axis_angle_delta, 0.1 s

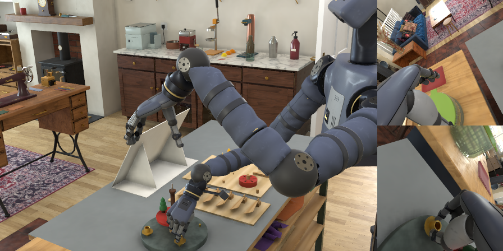R 581 -54 57, 23 -7 -97, 45 89 4, 7, tips 17 30 124, 17 58 126, 6 45 63, -10 43 56, -22 42 51. L 610 225 521, 0 0 -100, -94 34 0, 96, tips 15 12 123, 21 -106 124, 4 -106 125, -13 -107 122, -28 -104 102. Base. Camera 511 1235 930, 2 -94 -35, -100 -1 -3

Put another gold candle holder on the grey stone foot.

right position: 0.0 0.1 -0.7; gripper: 0.0; thumb: 0.1 1.5 -0.5; index: 0.1 -1.4 -0.5; middle: 0.0 0.0 0.0; ring: 0.0 0.0 0.0; little: 0.0 0.0 0.0
left position: 0.0 0.0 0.0
base: 0.0 0.0 0.0
